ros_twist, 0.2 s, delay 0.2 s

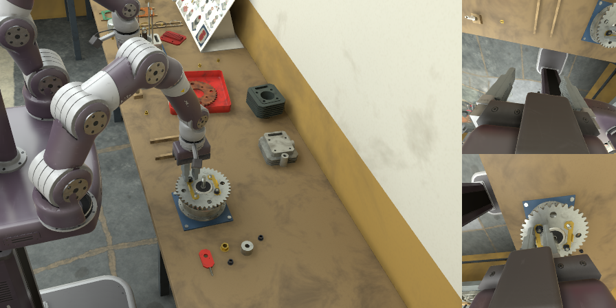R 401 -22 117, -1 0 -100, 100 6 -1, 18. L 285 221 311, 1 1 -100, -1 -100 -1, 94. Base. Camera 88 -1007 1199, 29 66 -69, 94 -32 9

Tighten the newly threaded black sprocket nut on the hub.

right_twist: {linear: {x: 0.001, y: 0.000, z: -0.016}, angular: {x: 0.00, y: 0.01, z: 0.04}}
right_gripper: {position: 0.018}
left_twist: {linear: {x: 0.000, y: 0.000, z: 0.000}, angular: {x: 0.00, y: 0.00, z: 0.00}}
left_gripper: {position: 0.094}
cmd_vel: {linear: {x: 0.000, y: 0.000}, angular: {z: 0.00}}
